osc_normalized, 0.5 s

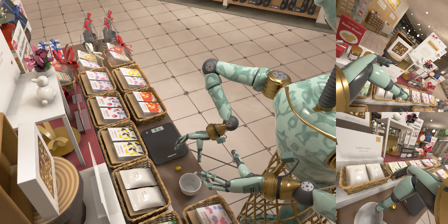R 383 -191 188, 49 31 -82, 68 -73 13, 81, tips 13 -10 103, 18 89 104, 3 90 105. L 400 57 462, 22 -96 -14, -96 -24 17, 81, tips 13 10 103, 18 -89 104, 3 -89 105. Camera 635 415 1046, -20 -69 -70, -95 30 -2

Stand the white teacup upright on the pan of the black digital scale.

[-0.208, 0.134, -0.228, 0.092, 0.147, 0.067, -1.00, 0.000, 0.000, 0.000, 0.000, 0.000, 0.000, 0.000, 0.000, 0.000, 0.000, 0.003, 0.000, 0.000, 0.000, 0.000, -1.00, 0.000, 0.000, 0.000, 0.000, 0.000, 0.000, 0.000, 0.000, 0.000]
